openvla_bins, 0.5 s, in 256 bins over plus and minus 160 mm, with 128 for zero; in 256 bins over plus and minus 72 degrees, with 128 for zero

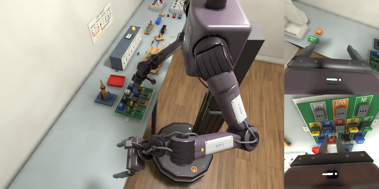R -43 -42 1270, -26 53 81, -34 73 -59, 28. L -91 254 738, -73 41 54, 3 -78 63, 110. Base. Camera 1051, -3 -63 -77

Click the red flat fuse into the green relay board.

119 163 133 129 128 128 39 128 128 128 128 128 128 255 128 128 128
